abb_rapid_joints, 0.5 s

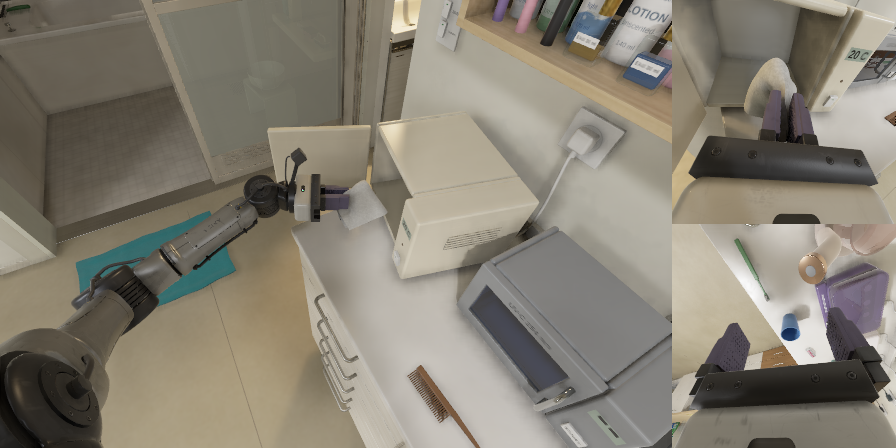R joints 14 109 -10 115 108 -86 138, 360 -506 294, 0 0 -100, 88 -47 0, 94. L joints 4 46 3 92 -57 41 -75, 548 416 114, 76 -64 -4, -64 -77 1, 12. Torso joints 561. Base. Head 49 52. Camera 210 57 644, 41 47 -78, 75 -66 0
T_ROB_R: MoveAbsJ [13.6,108.6,-9.8,114.5,108.3,-86.3,138.3], vmax, fine, tool0;
T_ROB_R: g_MoveTo 94.0;
T_ROB_L: MoveAbsJ [4.1,45.6,2.5,92.0,-56.7,41.5,-75.4], vmax, fine, tool0;
T_ROB_L: g_MoveTo 11.5;
Set_torso [561.0];
Set_base [0.0,0.0,0.0];
Set_head [48.6,51.6];

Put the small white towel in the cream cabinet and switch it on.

T_ROB_L: MoveAbsJ [17.1,41.1,-6.6,83.7,-61.8,38.2,-74.6], vmax, fine, tool0;
T_ROB_L: g_MoveTo 6.9;
Set_base [0.0,-0.1,0.0];
